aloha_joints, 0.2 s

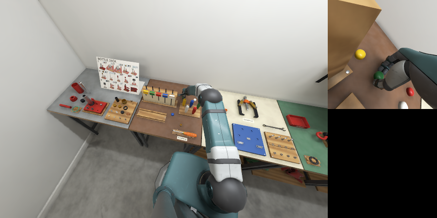R joints -24 73 64 9 0, 697 304 16, -5 -2 -100, 91 41 -5, 24, tips 15 28 125, 21 67 126, 4 66 125. Torso joints 721. Base. Head 25 58. Camera 3 202 859, 49 22 -84, 42 -91 0
[-0.424, 1.282, 1.118, 0.149, -0.001, 0.25, 0.015, 0.028, 0.125, 0.021, 0.067, 0.126, 0.004, 0.066, 0.125, 0.721, 0.000, 0.000, 0.000, 0.428, 1.005]

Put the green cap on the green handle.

[-0.424, 1.284, 1.115, 0.154, -0.002, 0.07, 0.015, 0.030, 0.124, 0.021, 0.061, 0.126, 0.004, 0.061, 0.125, 0.721, 0.000, 0.000, 0.000, 0.425, 1.003]
